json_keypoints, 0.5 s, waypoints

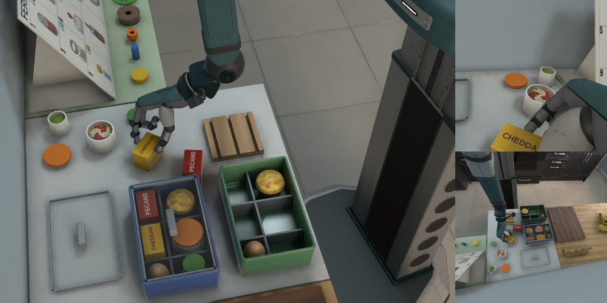R 560 -90 51, 40 34 -85, 67 -75 2, 21, tips 15 20 124, 15 69 126, 7 44 69. Camera 725 746 1076, -24 -57 -78, -93 38 0
{"arm": {"points": [511.3, -130.0, 153.2, 546.2, -74.6, 50.6, 573.4, -105.1, 51.5], "thumb": [15.1, 20.4, 124.2], "index": [15.1, 68.6, 125.7], "middle": [6.7, 44.1, 68.7]}}

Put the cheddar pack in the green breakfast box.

{"arm": {"points": [514.3, -129.6, 155.5, 551.7, -80.5, 51.8, 568.7, -98.9, 52.3], "thumb": [16.0, 34.4, 121.2], "index": [17.2, 54.6, 121.7], "middle": [6.8, 44.0, 66.2]}}
